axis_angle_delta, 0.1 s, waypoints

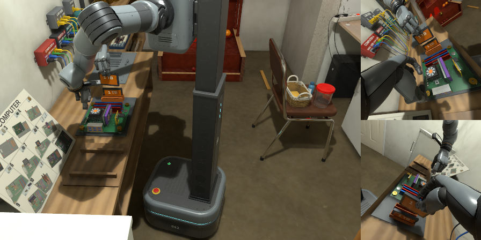R 390 38 173, -17 5 -98, -19 98 8, 3, tips 17 36 123, 24 56 125, 6 56 124, -14 43 56. L 356 294 155, 0 0 -100, -49 87 0, 16, tips 17 -24 108, 26 -69 109, 6 -44 75, -13 -40 66. Base. Camera -342 1202 872, 24 -77 -60, -96 -29 0

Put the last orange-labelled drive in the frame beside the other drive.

right position: -0.9 1.7 -2.1; rotation: -0.03 0.08 1.00 6.0; gripper: 0.0; thumb: 0.6 3.0 -1.4; index: -0.2 -2.1 -0.9; middle: 0.0 -1.5 -0.8; ring: 0.0 0.0 0.0
left position: 0.0 0.0 0.0; rotation: -0.13 0.98 0.12 0.1; gripper: 1.6; thumb: 0.0 0.1 0.0; index: 0.0 0.0 0.0; middle: 0.0 0.0 0.0; ring: 0.0 0.0 0.0
base: 0.0 0.0 0.1
